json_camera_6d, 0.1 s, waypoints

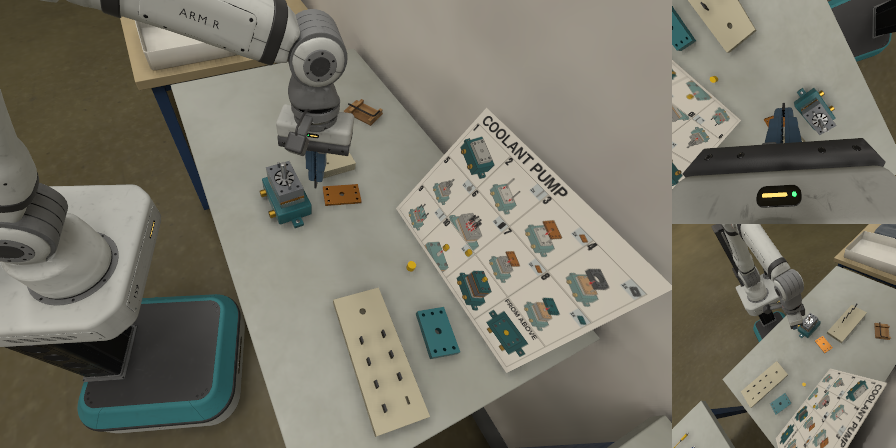R -35 -90 616, -4 56 82, -99 -16 6, 3. Base. Camera 693, 5 -56 -83
{"arm": {"position": [-0.035, -0.090, 0.616], "rotation": [-0.162, 0.811, -0.563, -0.986, -0.156, 0.060], "gripper": 0.003}, "base": [0.000, 0.000, 0.000]}

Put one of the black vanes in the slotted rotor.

{"arm": {"position": [-0.068, -0.142, 0.646], "rotation": [-0.222, 0.802, -0.554, -0.974, -0.211, 0.084], "gripper": 0.000}, "base": [0.000, 0.000, 0.000]}
